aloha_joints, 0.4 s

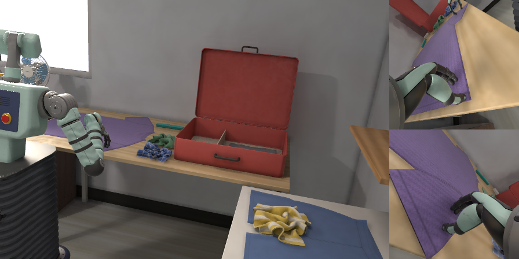R joints 7 29 -7 138 49 -116 74, 399 -261 14, 0 0 -100, 98 -18 0, 35, tips 13 15 105, 18 64 105, 3 64 105. L joints 32 59 -22 103 107 -79 -17, 480 253 14, 0 0 -100, -37 93 0, 33, tips 13 -16 104, 18 -62 105, 4 -62 105. Torso joints 189. Base. Camera -1260 -1137 748, 93 21 -31, 24 -97 8
[0.553, 1.023, -0.382, 1.802, 1.862, -1.375, -0.301, 0.41, 0.013, -0.016, 0.104, 0.018, -0.062, 0.105, 0.004, -0.062, 0.105, 0.118, 0.513, -0.128, 2.416, 0.847, -2.029, 1.295, 0.44, 0.013, 0.015, 0.105, 0.018, 0.064, 0.105, 0.003, 0.064, 0.105, 0.189, 0.000, 0.000, 0.000]

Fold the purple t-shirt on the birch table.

[0.554, 1.021, -0.384, 1.799, 1.860, -1.375, -0.303, 0.36, 0.013, -0.020, 0.104, 0.018, -0.059, 0.105, 0.003, -0.060, 0.105, 0.118, 0.514, -0.130, 2.410, 0.842, -2.022, 1.292, 0.39, 0.013, 0.020, 0.104, 0.018, 0.060, 0.105, 0.004, 0.062, 0.105, 0.188, 0.000, 0.000, 0.000]
